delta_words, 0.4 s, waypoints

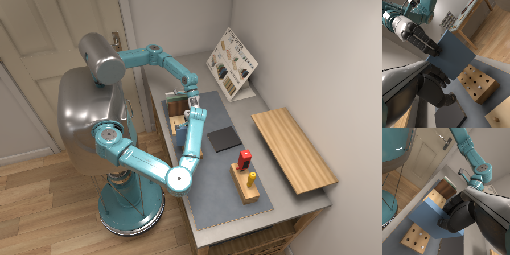R -9 1002 814, 0 100 -1, -18 1 98, 11, tips 15 32 124, 21 57 125, 5 58 125. L 29 1069 907, 18 97 -16, -16 19 97, 30, tips 15 -24 124, 21 -69 125, 4 -70 125. Base. Camera 1219, 0 78 63, 100 0 0

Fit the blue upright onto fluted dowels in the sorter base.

R left 35 down 11 away 147 ccw 1 close 11t502518494i499488495m500493497 L right 43 down 5 away 135 tipaway 4 cw 3 close 1t500500500i500500500m500501500 B500500500
